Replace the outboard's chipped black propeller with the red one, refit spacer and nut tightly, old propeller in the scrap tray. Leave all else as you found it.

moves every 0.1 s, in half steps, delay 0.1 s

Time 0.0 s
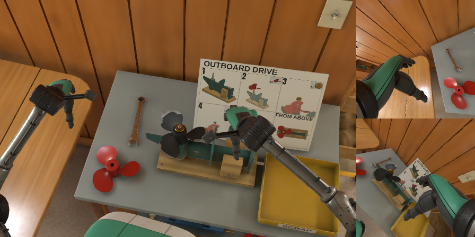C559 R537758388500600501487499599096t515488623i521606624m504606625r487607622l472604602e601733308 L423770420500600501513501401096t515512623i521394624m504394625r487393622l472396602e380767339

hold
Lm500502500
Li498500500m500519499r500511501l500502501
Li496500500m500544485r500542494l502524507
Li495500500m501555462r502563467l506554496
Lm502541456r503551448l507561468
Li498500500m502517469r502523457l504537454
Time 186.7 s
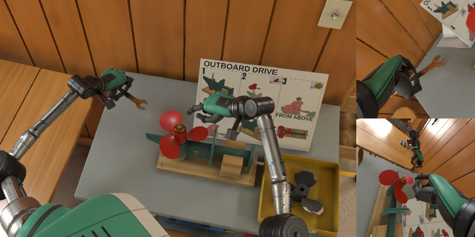C559 R524788419485598510418482554000t532578594i529610622m506541564r490538559l478537555e567777328 L453816465514598517438522425005t518468607i518441609m507455564r490457557l478459552e377789376

L516452432500460500500
L517462427500462500500e487484495
Re504492499 L519470423500462500500
L518474421500460500500
L518474421498460501500
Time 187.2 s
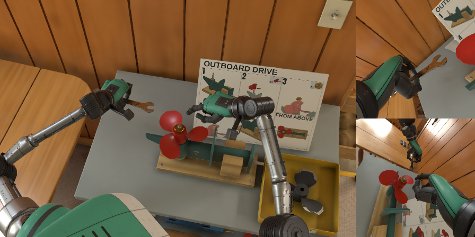C559 R524788419486598510418483554000t532578594i529610622m506541564r490538559l478537555e568776328 L457805447507597522467523408005t518468607i518441609m507455564r490457557l478459552e372785374

L520474420498460501500
L521474422498462501500
L519476423498462501500
L518478431498466501500
L518482436498470501500e557496533
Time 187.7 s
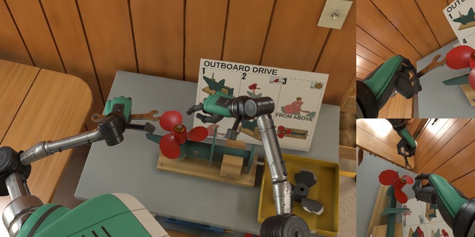C559 R524788419485598510418482554000t532578594i529610622m506541564r490538559l478537555e568776328 L462798427501597523501523403005t518468607i518441609m507455564r490457557l478459552e381788379

L520484442498474501500e538442537
L519486447500480503500e522392536
L517488454498484504500e512374528
L516492457497486502500e523384518
L527502472e532420514
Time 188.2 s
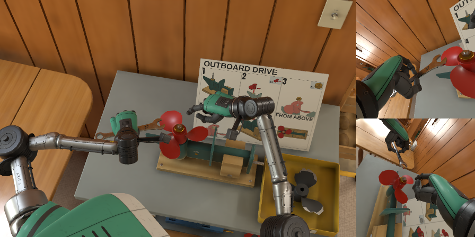C559 R524788419485598510418482554000t532578594i529610622m506541564r490538559l478537555e568776328 L466795414496597524519524405005t519468607i518441609m507455564r490457557l478459552e389772387

L536512489497496500500e541456513
L534518503e534480510
L525514507498500501500e525488507
L512506506
hold
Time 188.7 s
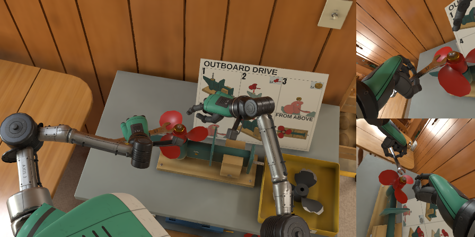C559 R524788419485598510418482554000t532578594i529610622m506541564r490538559l478537555e568776328 L474798412495597522522523405005t519468607i519441609m507455564r490457557l478459552e397760390

R499498498
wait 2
L503500498
L505502494499500498500
L507504493e506492501
L507504493498500497500t498493496m500500499r499499499l500500499
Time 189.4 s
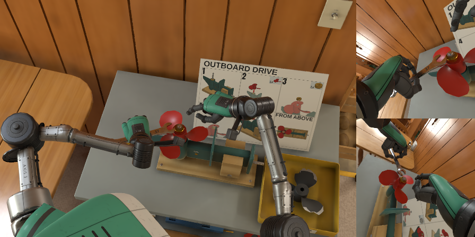C559 R524788419485598510418482554000t532578594i529610622m506541564r490538559l478537555e568776328 L474799412495597522522523405005t519468607i519441609m507455564r490457557l478459552e398760390

L508502494
L509502496e507496503
L508502501e508490501
L507502503e507484500
L505502504e504486499
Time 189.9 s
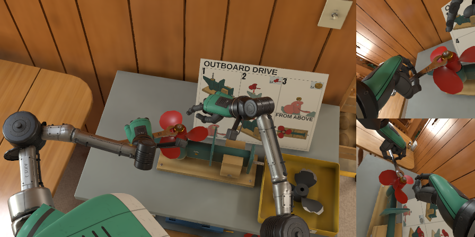C559 R524788419485598510418482554000t532578594i529610622m506541564r490538559l478537555e568776328 L476800411496598521522521405005t518468607i518441609m507455563r489456556l478458551e400758391

L504502502504500499500e509486499
L503502500506500501500e509482499
L503500500503500500500e506482498
L503500500496500498500e500486497
L504500502490500497500e498486497
